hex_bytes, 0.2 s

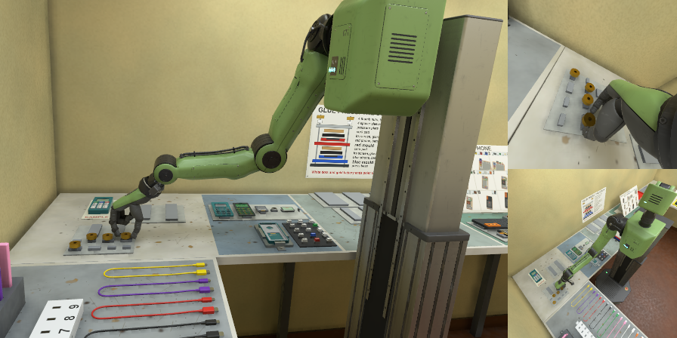R -330 452 1007, -2 100 0, -100 -2 9, 19, tips 15 23 124, 15 70 126, 6 43 74, -10 40 66. Base. Camera 478, 2 23 97, 100 -7 0

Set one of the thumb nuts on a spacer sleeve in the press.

800800800800800800E0E7FE8348008037B07F4800800800800800800800800800
